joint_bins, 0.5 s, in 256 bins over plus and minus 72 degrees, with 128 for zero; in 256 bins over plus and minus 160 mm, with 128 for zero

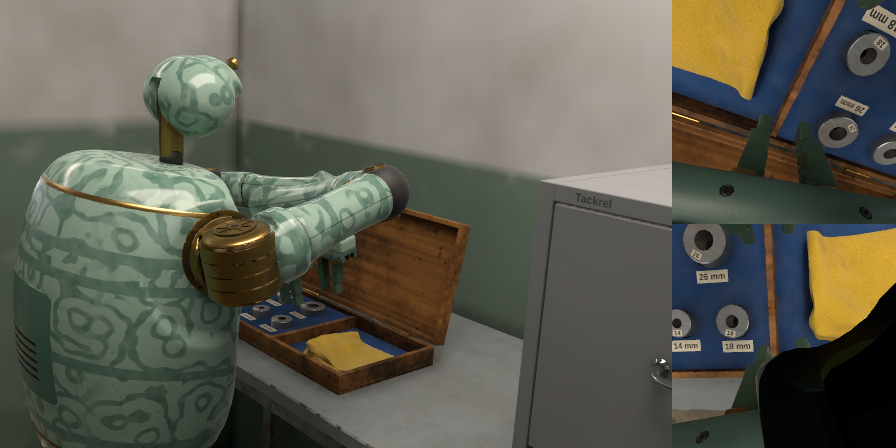R joints 112 -8 -103 99 108 -89 121, 402 122 959, 31 8 -95, 24 -97 -1, 24. L joints 91 34 -81 103 115 -116 -60, 514 140 960, 14 3 -99, -23 97 0, 24. Torso joints 291. Base. Camera -439 -1150 1474, 58 78 -23, 81 -59 5

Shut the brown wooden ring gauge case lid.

127 129 129 129 127 126 129 56 128 128 128 128 128 128 128 56 129 126 119 133
